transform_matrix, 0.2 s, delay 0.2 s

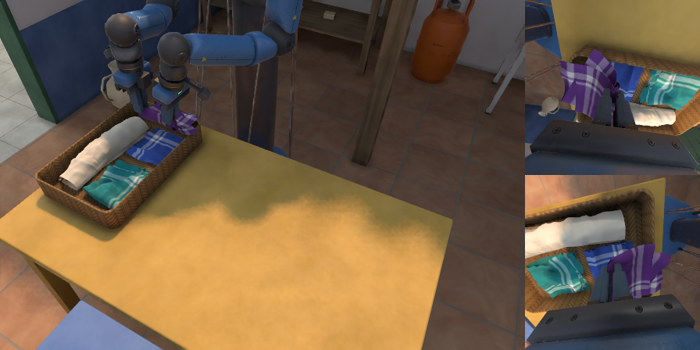R 405 -81 135, 1 0 -100, -100 0 -1, 10. L 404 18 135, 1 -24 -97, 100 0 1, 11. Base. Camera 1043 638 810, -61 -32 -72, -47 88 2
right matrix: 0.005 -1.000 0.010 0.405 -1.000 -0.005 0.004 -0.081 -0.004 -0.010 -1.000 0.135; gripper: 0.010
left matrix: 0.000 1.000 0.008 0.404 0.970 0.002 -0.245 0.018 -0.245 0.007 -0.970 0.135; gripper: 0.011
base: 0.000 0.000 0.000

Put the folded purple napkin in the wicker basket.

right matrix: 0.005 -1.000 0.006 0.441 -1.000 -0.005 -0.002 -0.081 0.002 -0.006 -1.000 0.139; gripper: 0.006
left matrix: -0.002 1.000 0.005 0.440 0.970 0.004 -0.244 0.017 -0.244 0.005 -0.970 0.138; gripper: 0.005
